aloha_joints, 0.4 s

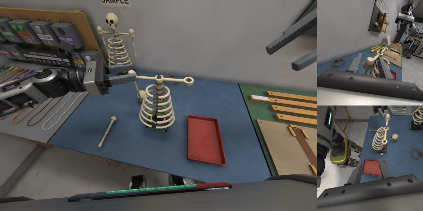R joints 123 84 -87 116 -36 94 -47, 286 -247 378, -6 64 -76, 100 9 0, 46. L joints 57 66 -69 122 -20 22 -85, 405 65 269, 25 -97 -5, -97 -25 3, 46. Torso joints 406. Base. Head -4 53. Camera 114 -5 471, 60 -4 -80, -6 -100 0
[0.998, 1.160, -1.210, 2.137, -0.342, 0.382, -1.487, 0.42, 2.148, 1.468, -1.524, 2.028, -0.634, 1.649, -0.825, 0.42, 0.406, 0.000, 0.000, 0.000, -0.065, 0.921]

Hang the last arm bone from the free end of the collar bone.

[0.944, 1.247, -1.145, 2.149, -0.287, 0.450, -1.527, 0.42, 2.148, 1.468, -1.524, 2.027, -0.634, 1.649, -0.826, 0.42, 0.406, 0.000, 0.000, 0.000, -0.065, 0.920]
